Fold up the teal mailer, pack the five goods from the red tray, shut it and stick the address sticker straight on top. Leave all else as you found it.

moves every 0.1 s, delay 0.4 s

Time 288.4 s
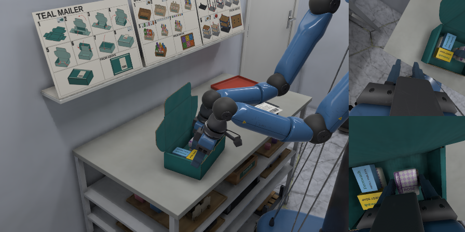C529 R525705553482598510549500587064e610646579 L519678485467594512535500594034e615644484

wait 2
R500483500 L509499499500495500500
R501466500 L520499497500490500500
R503456502500498500500 L527499497500488500500
R505452505500495501500 L530498497500486500500
R511459511500486503500 L531498496500484500500
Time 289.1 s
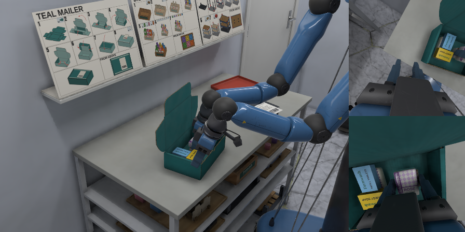C529 R525705553482598510549500587064e610646579 L519678485467594512535500594034e615644484

R518472517501477504500 L531499496500484500500
R521484521501473504500 L531499497500485499500
R521491522501472504500 L531499497500485499500
R521494521501472505500 L532499496500484499500
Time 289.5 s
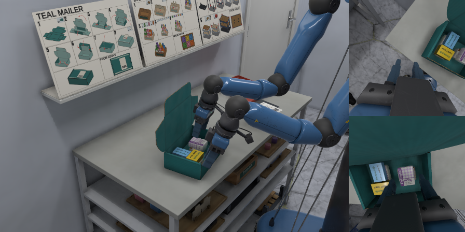C529 R526687554480598509546501589064e610646579 L529677483465594506517500599034e625649486

R521495520501474505500 L531499495500485500500
R518495517501478504500 L526499496500488500500
R514496513501483503500 L519499498501490499500
R508499507500491501500 L510500499
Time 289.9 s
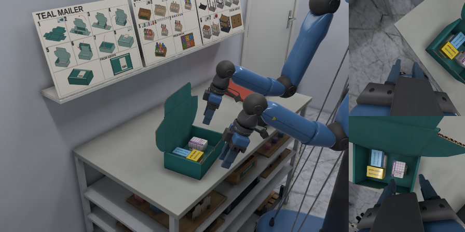C529 R535678563472596501508502600064e622652586 L544677482465594497492500600034e637653487

R502500501500497500500 L502501499500499500500
R499500500
L500500500
R500500500
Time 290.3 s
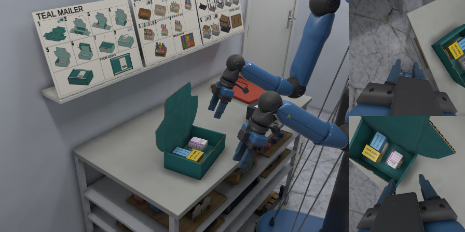C529 R543676570467594491474500596064e633655592 L555676480467594491473499596034e647655488

hold
L501499501
hold
hold
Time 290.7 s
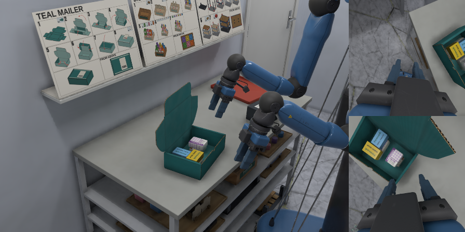C529 R543676571467594490471500596064e634655592 L556676480467594491472499596034e648655488

hold
B500502497
B501508490
B502516479
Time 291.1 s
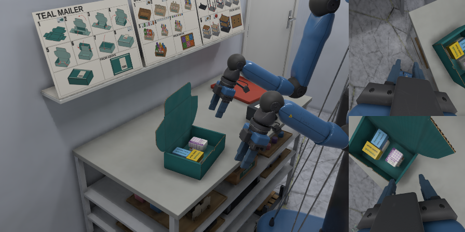C529 R543676571467594490471500596064e634655592 L556676480467594491472500596034e648655488

B504525468
B506533458
L500501497 B507540449
B508545441
B510550435
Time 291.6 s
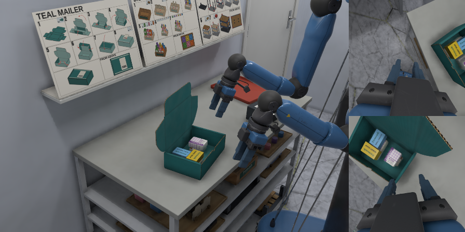C529 R545676572466594491475500597064e635655590 L554676481466594491475500597034e646655485

B511554429
B511556426
B512558424
B512558424
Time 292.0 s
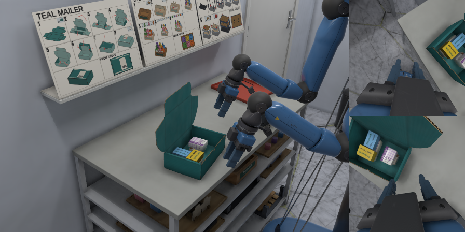C529 R549676574466594497490500599064e641655578 L544676482465594497490500600034e636655473

B511557425
B511554429
B510551434
B509546440
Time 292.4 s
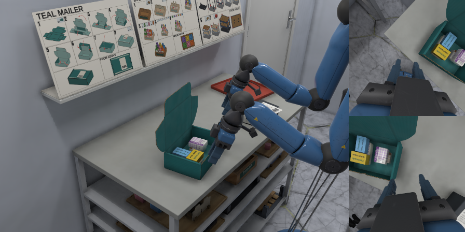C529 R556676576466594504513500599064e647655559 L530676488466594505513500599034e617655458

B507540447
B506533456
B504526466
B502518477
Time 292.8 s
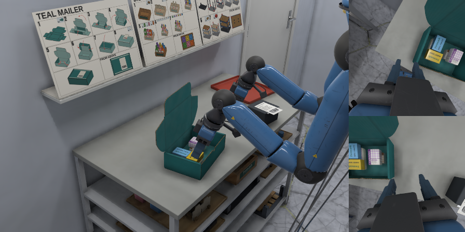C529 R562676576468594512534500594064e647655540 L518676496468594513535499594034e596655448

B501509488
hold
hold
hold
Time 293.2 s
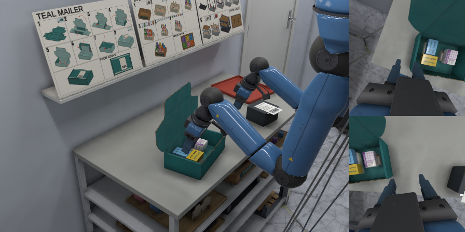C529 R566676576470594517547500588064e646655528 L511676503470594517548499588034e582655444

hold
hold
hold
hold
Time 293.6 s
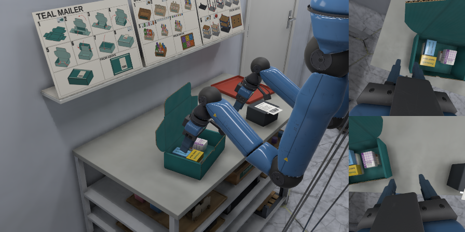C529 R567676576470594517549500587064e645655526 L511676504470594517549499587034e580655444

hold
hold
R500498500 L500497500
R500491500e500492500 L500491500e500492500
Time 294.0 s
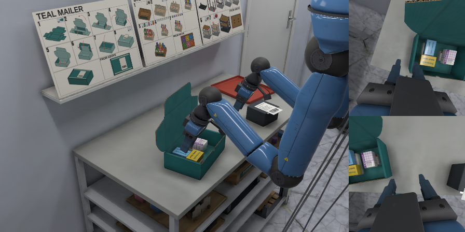C529 R567676576470594517549500587064e645655526 L511676504470594518549499587034e580655444

R500483500e500483500 L500484500e500483500
R500477499e500479500 L500478500e500479500
R501474499e498479501 L501474499e498479501
R501477500e499480501 L500476500e499480501
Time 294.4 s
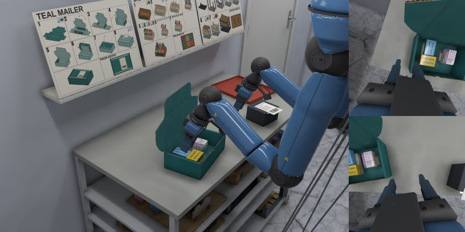C529 R567676576470594517549500587064e645655526 L511676504470594517549500587034e580655444

R500481501e500480500 L500480500e500480500
R500482500e501480500 L500482500e501480499
R500485500e502480499 L500486500e502480498
R500493500e502488499 L500493500e502488498
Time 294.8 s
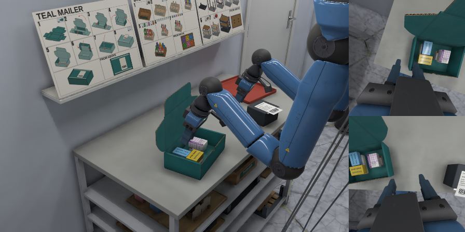C529 R567666576470594517549500587064e645646527 L511666504470594518549499587034e580647444

hold
hold
L500499500
hold
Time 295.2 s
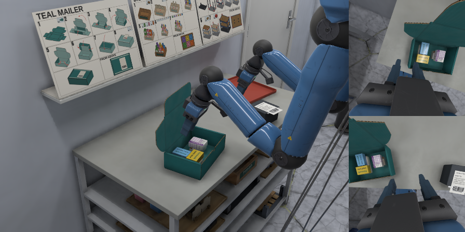C529 R567658576470594517549500587064e645637527 L511658504470594517549500587034e580638444

R499499499500499500500 L499499500500501500500
R494498496500493499500 L496498499499508500500
R487498492499485498500 L491497497499516499500
R478497491499478497500 L486496496498522498500
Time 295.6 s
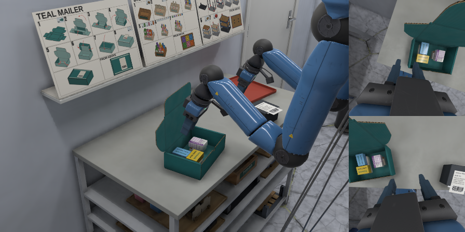C529 R567658576470594517549500587064e645636526 L511658504470594517549499587034e580637444

R470496492499474497480 L483496496497525498510
R466497493498472497500 L483496496497527498500
R466497494498472497500 L483496496498528499500
R468496495499472497500 L483496497498528499500
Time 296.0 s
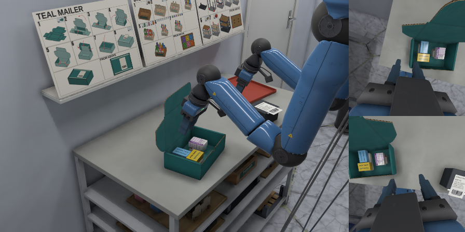C529 R565657575470594513538500592064e643636528 L509657504473594520560500580034e579636444

R470495498500472498500 L485496499497528499500
R473496504500472498500 L485496502497528499500
R476497510501472499500 L485497506498527500500
R478498516501472500500 L485498510498527500500
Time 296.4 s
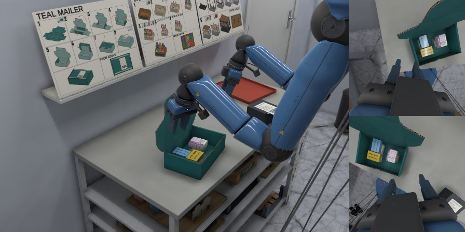C529 R550656572472596498497501600064e630632535 L501656502485596525587501549037e570635448

R480499521502472500500 L485499514498528500500
R482499524502472501500 L485500518499528501500
R483499524502473501500 L486500520500527502500
R486498520502478501500 L489500517500522502500
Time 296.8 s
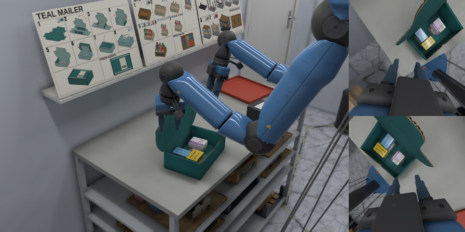C529 R538655573479597487455502589044e616624543 L494654503498597525600500508044e559631452

R491498514502484501500 L492500512499516501500
R496499507501491501500 L496499506500509501500
R499499502
R501499500501500500500
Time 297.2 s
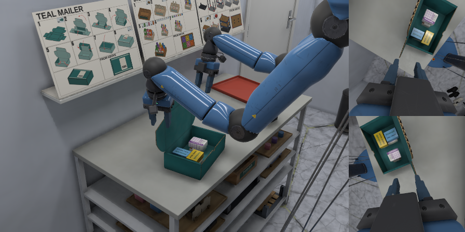C529 R529655583485597482421500562044e604613552 L488654511507597522594501465044e548624459

hold
L500500500
hold
R498505499 L500505502499500499500
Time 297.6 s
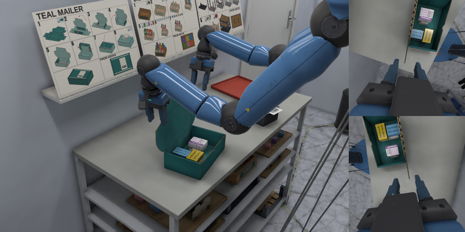C529 R526655587488597480412499548044e600607555 L485654514510597521587502451044e545621462

R497514498499500499500 L501513503
R496520497499500498491 L501520505499500499491
R495522496499500498500 L501522505499500498500
R495521497499500498483 L501520505499499498482
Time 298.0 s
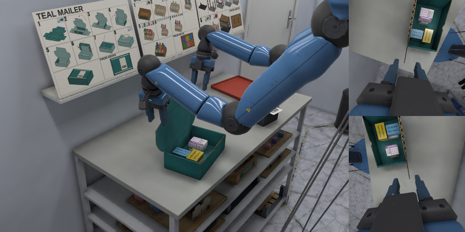C529 R527654587487597481413498549044e601608555 L485654514509597521587502451044e545622462

R496516498 L500516504
R498510498500501499500 L500511502500500499500
R500505499
L501500500
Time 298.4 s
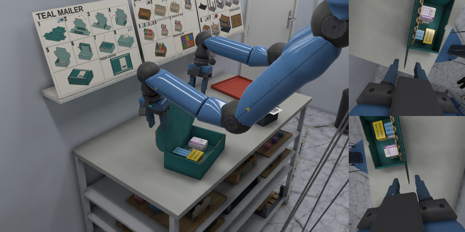C529 R525663586490597480413501549043e598605555 L486662516512597519587499451044e545621463

hold
R500499500500500500474 L500500500500500500474
R500500500
L500500500
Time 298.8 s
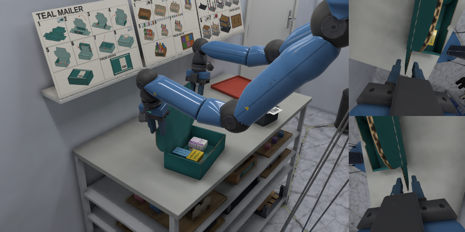C529 R523668585492597479413503549027e596603556 L486668517514597519587497451026e545621463

hold
R500500499
hold
hold
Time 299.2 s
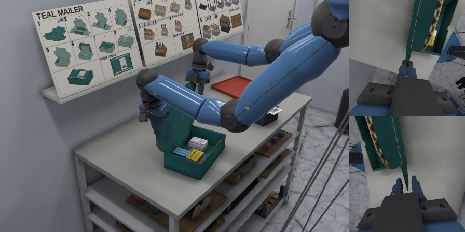C529 R523668585492597479413503549027e596603556 L486668517514597519587497451003e545621464

hold
hold
hold
R504500498500508500500 L503500499500491501500
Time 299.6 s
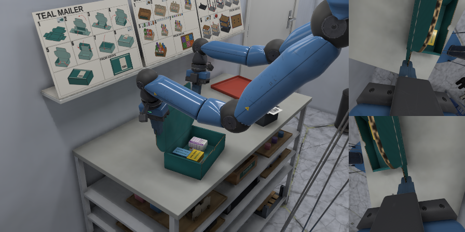C529 R523668585492597479413503549002e596603556 L486668517514597519587497452002e545621463

R507500495500517500500 L507500497499482501500
R510500492500526501500 L512500496500473501500
R512500489501533502500 L515500496500466502500
R511500486501538502500 L517500498500462502500
R509501485500540502500 L518501500501460502500
R508502483501540504500 L519502501502460503500
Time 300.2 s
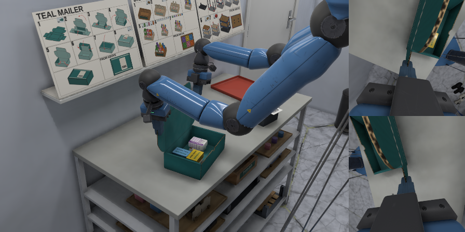C529 R525668584489598481420503560002e600608554 L487668517510597520593498464002e548623462

R508502482501540506500 L519503503504460504500
R505502483500539505500 L517502505504462503500
R502502484499536504500 L514502506504465501500
R500503486499532505500 L512503507505469501500
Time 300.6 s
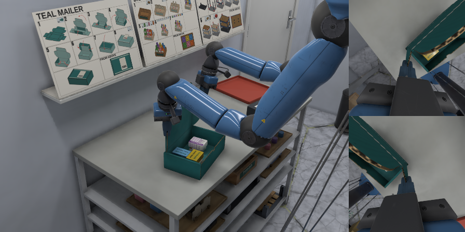C529 R529668579478597492464499593002e611621545 L494668516494597523598501520002e560630456

R500504488500527507500 L511504506506473504500
R504505489501520510500 L512505503507479506500
R508507490503514512500 L513508499509485509500
R511511490506508516500 L514511495510492514500
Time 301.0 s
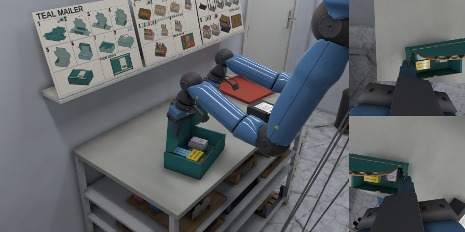C529 R532669572471595509523498597002e621628535 L502669518476595520570502571002e571634453

R514514491509503518500 L515514492510498517500
R515516492510500519500 L515517491510500518500
R514518493510500519500 L513518492510500519500
R512518494510500519500 L511518493510500519500
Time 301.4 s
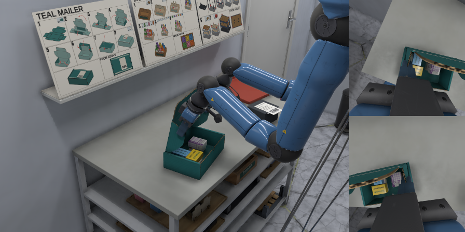C529 R533671567462589523553502585002e630633528 L506671519460589520542498591002e580636447

R510519496509500518500 L509519494510499518500
R508517497508501516500 L507518496509499516500
R506515497507500513520 L505515496507500513500
R503509497504499508500 L503509497504500507500
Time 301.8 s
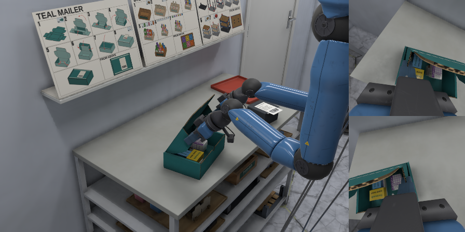C529 R539678563439570536555505584002e652637520 L513677516436570533542495591002e593637429

R502503498 L501504499501500502500
R502500499
R502499498
hold
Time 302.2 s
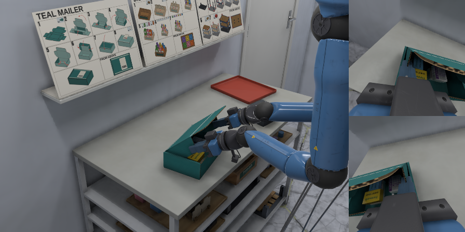C529 R542685561424547544553506584002e663637517 L516685514422547541543494590002e596636421

R501499499
hold
hold
hold
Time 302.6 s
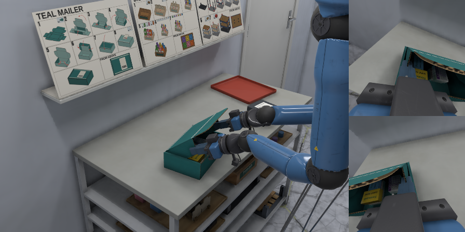C529 R543686561423545545553506584002e664637517 L517685514421545542544493590002e596636420

hold
hold
R511496494496500494500
R522494487493500488500
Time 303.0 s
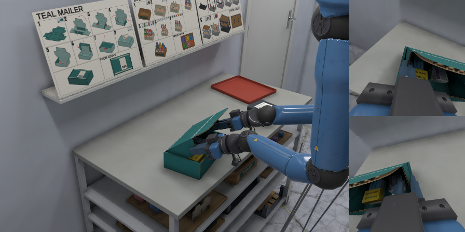C529 R544685561423545544553507585022e664637517 L517685514421545542544493590002e596636420

R521497487490499484500
R515500494489497481500
R516500514495493482500
R521500534502490485500
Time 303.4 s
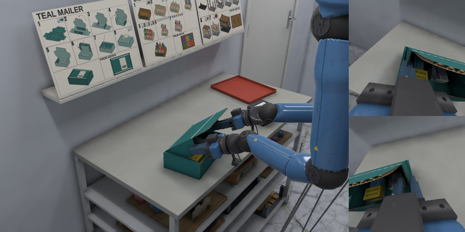C529 R547684559426552543553507584022e666637517 L516685514421545542544494590002e596636420

R521496540506486485500
R517491535507481484540
R509485524508478483540
R502482514509475482540
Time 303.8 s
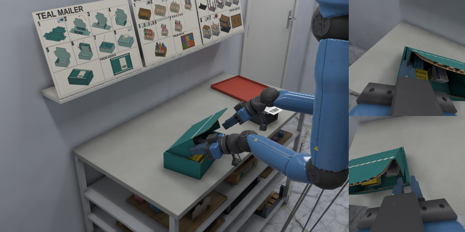C529 R556684561440573532548502588022e667637516 L517685514421545542544494590002e596636420

R498480508509474482540
R497479505508473483540
R496480501506472484540
R494482496504471486531
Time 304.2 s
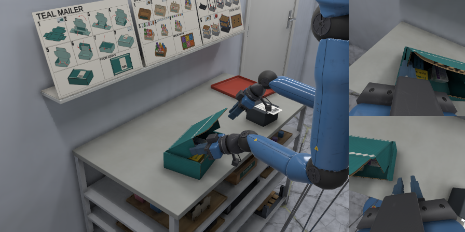C529 R562679574450583524518483597027e660638517 L517685514421545542544494590002e596636420

R493484489501470488500
R492486484498469490500
R491487481496469491500
R490487477496470491500
